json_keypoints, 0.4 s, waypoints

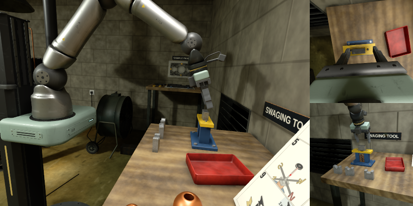R 658 37 161, 35 0 -94, 0 -100 0, 70. Camera 558 -614 278, -15 97 -20, 99 16 5
{"arm": {"points": [615.2, 36.6, 272.9, 657.6, 81.6, 160.7, 657.8, -8.4, 160.8]}}

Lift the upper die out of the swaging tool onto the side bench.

{"arm": {"points": [612.1, 48.7, 238.0, 654.9, 93.6, 125.9, 655.1, 3.6, 126.0]}}
